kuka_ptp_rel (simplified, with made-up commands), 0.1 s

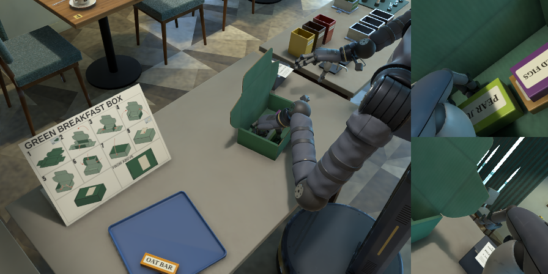R joints -3 80 -44 134 -36 -29 96, 405 -232 149, 43 20 -88, 79 38 48, 96, tips 16 -12 123, 24 105 124, 7 106 125, -10 40 66, -21 39 60. L joints 12 21 -55 111 -9 -82 59, 420 56 18, 0 1 -100, -100 -2 0, 63, tips 15 -7 125, 24 -86 126, 6 -86 125, -10 -40 65, -22 -40 59. Torso joints 759. Base. Camera 37 1020 1071, 39 -57 -72, -82 -57 0

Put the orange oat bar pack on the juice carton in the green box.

L: PTP_REL {A1 0.21, A2 -0.04, A3 0.21, A4 0.88, A5 0.29, A6 -0.98, A7 -0.38}
L: GRIP(63.6)
L: SET_little({little_x 0.2, little_y 0.5, little_z 1.1})
